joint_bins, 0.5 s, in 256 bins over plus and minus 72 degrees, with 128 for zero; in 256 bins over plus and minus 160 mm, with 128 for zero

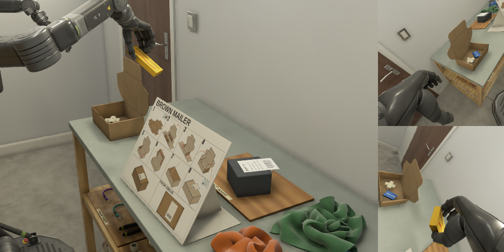R joints 115 69 -95 99 101 -65 -10, 491 -322 1214, 14 -6 -99, 78 63 7, 48, tips 15 15 124, 20 79 125, 4 77 125, -12 71 121, -27 74 109. L joints 34 99 -32 118 109 -52 -2, 361 358 1101, -8 -16 -98, -91 42 0, 81, tips 15 1 124, 21 -95 125, 4 -95 125, -13 -95 122, -27 -93 108. Torso joints 373. Base. Camera -54 -1701 1571, 43 81 -39, 88 -47 -1

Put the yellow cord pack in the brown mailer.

128 127 119 147 106 138 164 87 128 128 128 128 128 128 128 128 128 128 128 128 128 128 128 128 128 128 128 128 128 128 163 128 119 128 128 137 128 128 137 128 128 136 128 127 135 130 128 128 128 128
